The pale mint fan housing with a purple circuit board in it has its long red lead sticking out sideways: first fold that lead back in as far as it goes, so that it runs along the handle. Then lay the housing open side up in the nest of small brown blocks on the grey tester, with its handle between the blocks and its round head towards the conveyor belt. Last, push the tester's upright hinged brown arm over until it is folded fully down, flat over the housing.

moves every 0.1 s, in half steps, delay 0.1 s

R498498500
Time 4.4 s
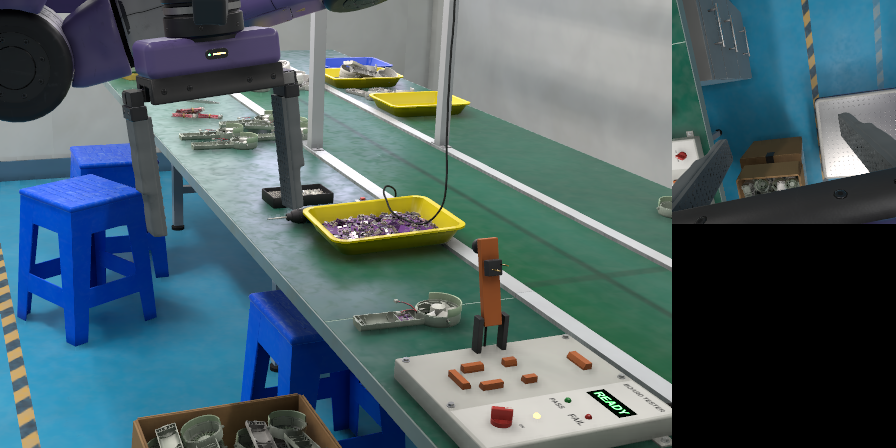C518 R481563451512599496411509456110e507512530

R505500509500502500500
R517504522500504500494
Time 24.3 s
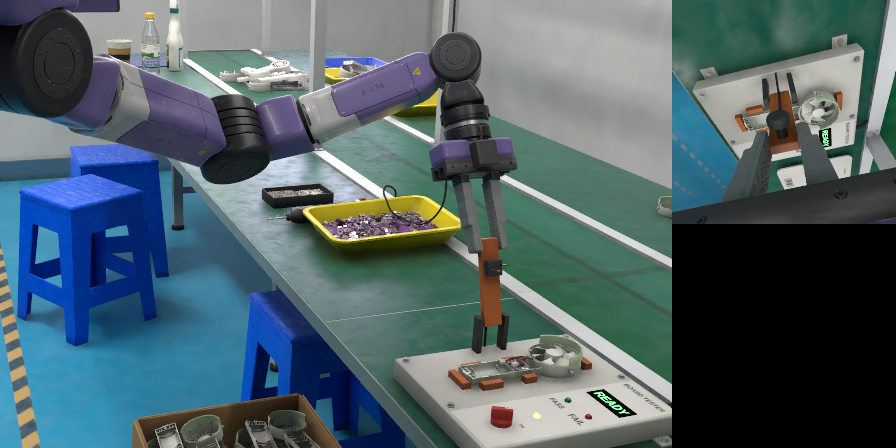C518 R558611571518587455593500537028e467579591

R520496441
R526504426
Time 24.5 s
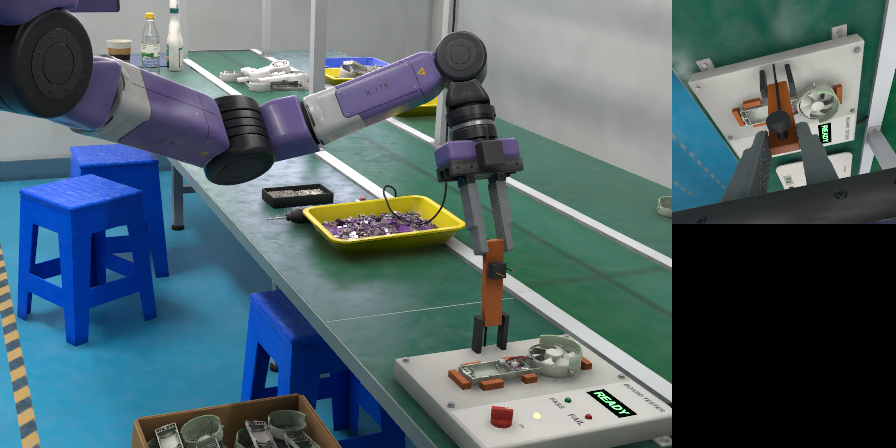C518 R561610566518587455593500537028e469580590

R528520422
R528532424e521518473
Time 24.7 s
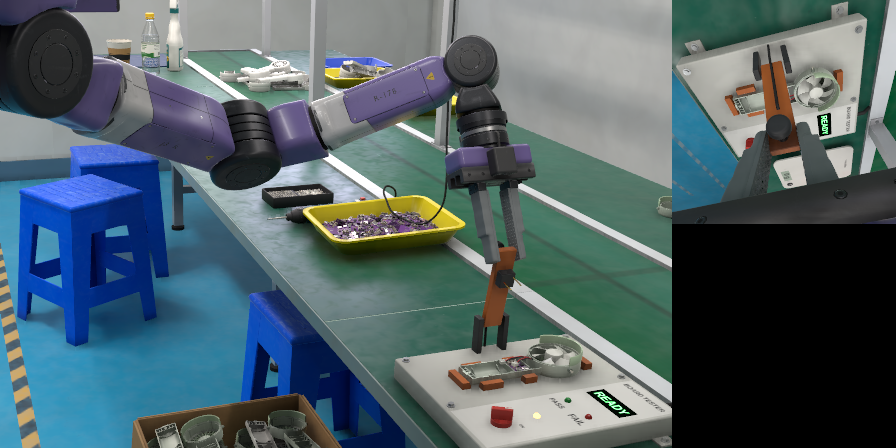C518 R564612558518587455593500537028e472581586

R523546432
R520556443
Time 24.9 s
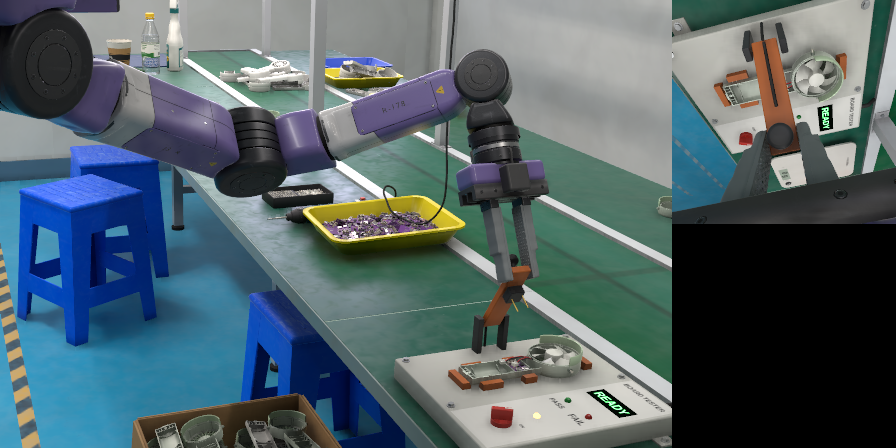C518 R567617550518588455593500537028e474583584

R516560453
R512558466
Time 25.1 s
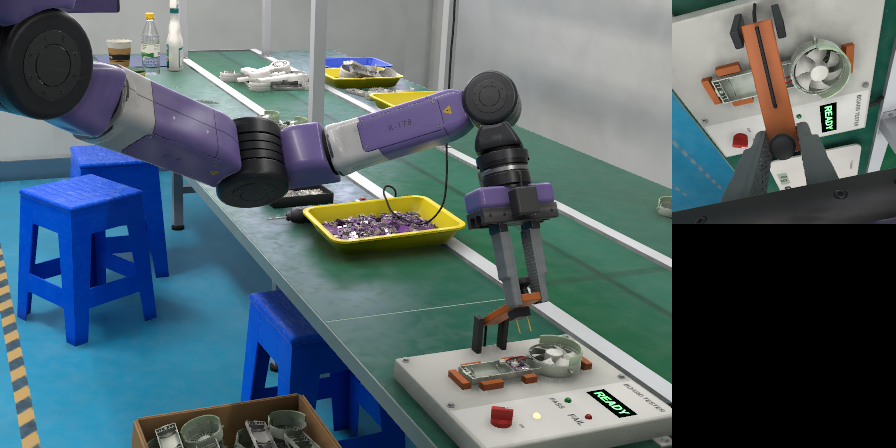C518 R569624545518588455593500537028e475586580

R507550477
R504538485
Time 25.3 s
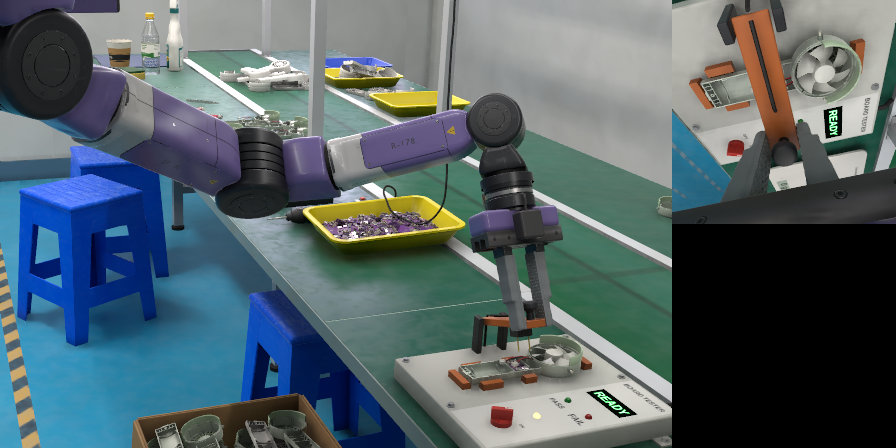C518 R570630543518588455593500537028e475589578

R501526490
R501518492
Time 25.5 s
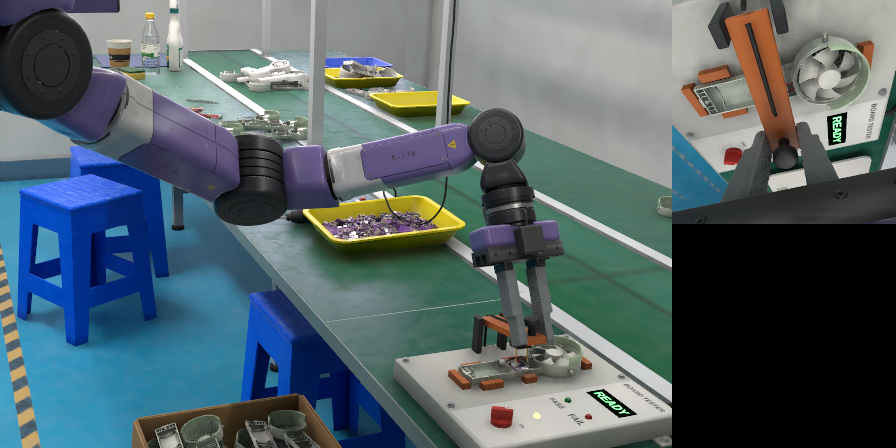C518 R570633542518588455593500537028e474591577

R499516494
R499512494
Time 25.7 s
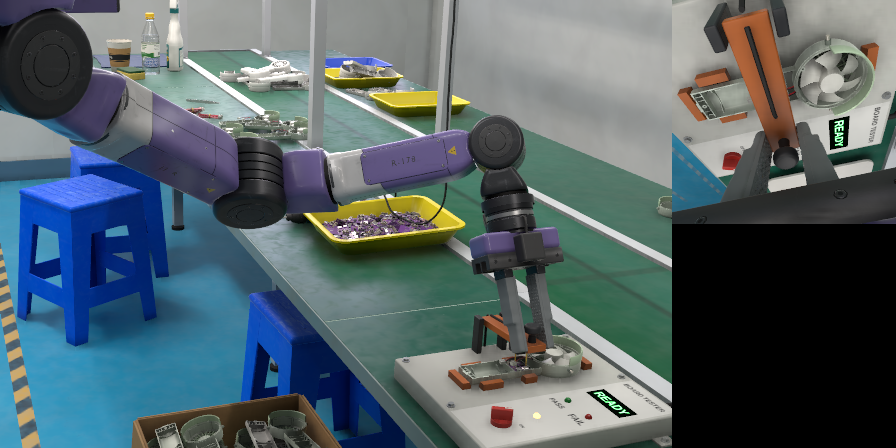C518 R570635542518588455593500537028e474591577

R499506496
hold
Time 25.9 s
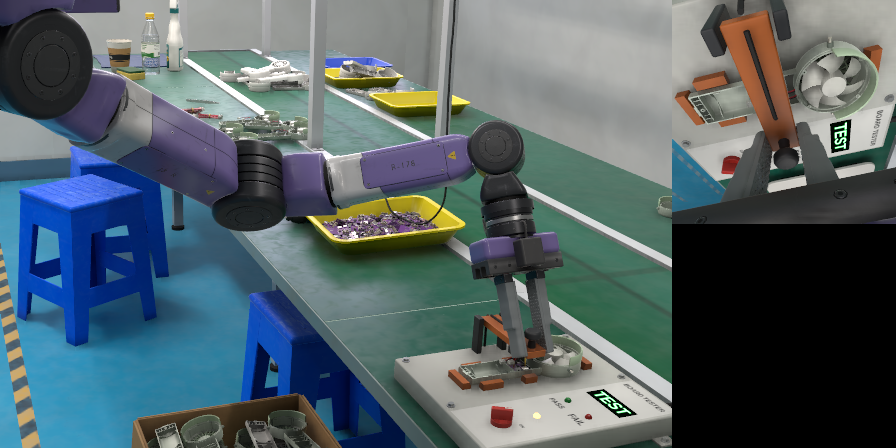C518 R570636542518588455593500537028e474592577

hold
hold
R499498496498500500520
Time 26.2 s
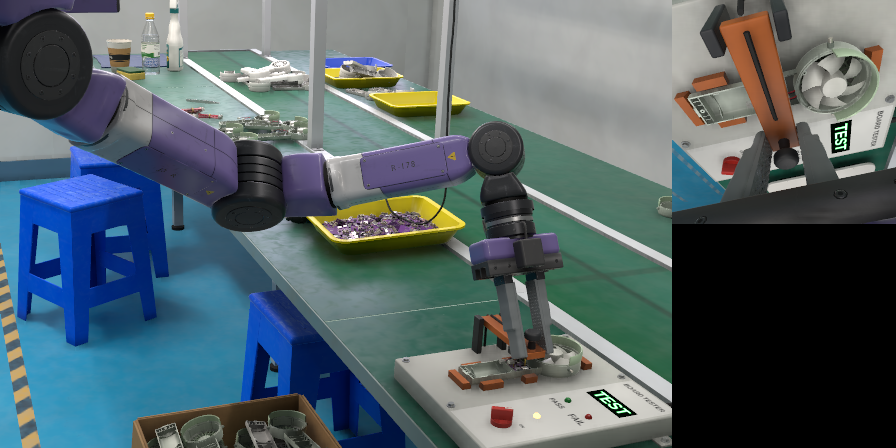C518 R570636542518587455593500537028e474592577

hold
hold
